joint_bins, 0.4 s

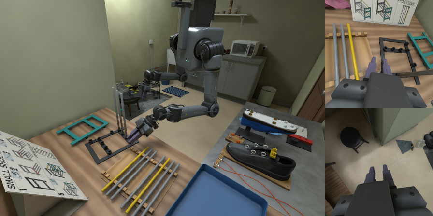R joints -22 8 -9 128 -3 -88 3, 353 -207 45, 30 0 -96, 21 -98 6, 24. L joints -8 10 15 110 -22 -50 32, 538 377 100, 78 8 -62, 20 -97 14, 18. Torso joints 482. Base. Camera 585 985 644, -29 -81 -51, -95 32 3

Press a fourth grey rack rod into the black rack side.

128 128 128 128 128 128 128 65 164 123 145 103 101 65 148 49 128 128 128 128
